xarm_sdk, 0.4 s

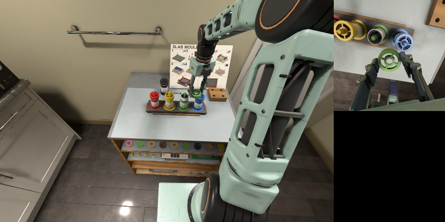R 532 -9 202, 0 0 -100, 42 -91 0, 55. Base. Camera -3 136 685, 64 1 -77, 2 -100 0
arm.set_servo_cartesian([532.4, -9.5, 201.5, 180.0, 0.3, 24.5])
arm.set_gripper_position(339)
base.move(0.0, 0.0, 0.0)

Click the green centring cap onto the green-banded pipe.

arm.set_servo_cartesian([571.1, 36.0, 191.5, 180.0, 0.0, 24.6])
arm.set_gripper_position(275)
base.move(0.0, 0.1, 0.0)
